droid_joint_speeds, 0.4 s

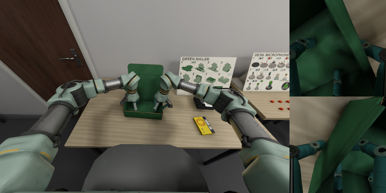R joints 73 25 -81 87 -133 102 123, 539 -91 831, 1 13 -99, 8 99 13, 51, tips 0 -35 144, 28 17 142, -28 17 143. L joints 78 19 -90 79 -137 107 113, 553 98 820, 1 9 -100, 8 99 9, 88, tips 0 49 147, 48 -27 146, -45 -26 147. Torso joints 340. Base. Head 1 45. Camera 106 1 1377, 70 1 -71, 1 -100 0

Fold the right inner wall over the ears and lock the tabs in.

[0.04, -0.08, -0.12, -0.11, -0.06, 0.07, -0.03, 0.81, 0.000, 0.013, -0.008, -0.013, -0.007, -0.009, 0.012, -0.007, -0.010, 0.00, 0.00, 0.00, 0.00, 0.00, 0.00, 0.00, 0.48, 0.000, 0.000, 0.000, -0.011, 0.006, 0.000, 0.006, 0.003, 0.001, 0.000, 0.000, 0.000, 0.000, 0.00, 0.00]
